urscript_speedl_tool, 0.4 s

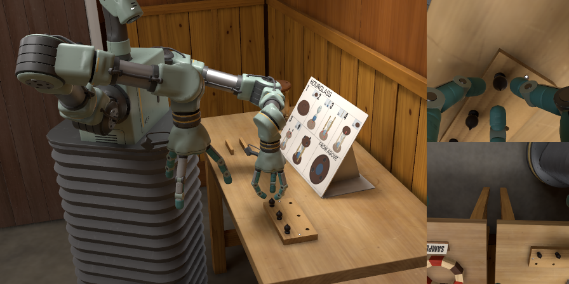R -82 591 1068, 0 100 0, 29 0 96, 142, tips 0 -82 147, 71 41 147, -71 41 147. L 126 841 1441, 0 100 0, 28 0 96, 29, tips 0 23 147, 19 -12 147, -19 -11 147. Base. Camera 1710, -2 42 91, 100 6 0

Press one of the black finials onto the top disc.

speedl(in_tool([0.000, 0.000, 0.000, 0.00, 0.00, 0.00]), a=5) # right
rq_move(0) # right
set_thumb([0.000, 0.000, 0.000]) # right
set_index([0.000, 0.000, 0.000]) # right
set_middle([0.000, 0.000, 0.000]) # right
speedl(in_tool([-0.002, 0.003, 0.039, 0.00, 0.00, 0.00]), a=5) # left
rq_move(217) # left
set_thumb([0.000, -0.012, -0.001]) # left
set_index([-0.011, 0.007, 0.000]) # left
set_middle([0.012, 0.007, 0.000]) # left
set_base([0.000, 0.000, 0.000])
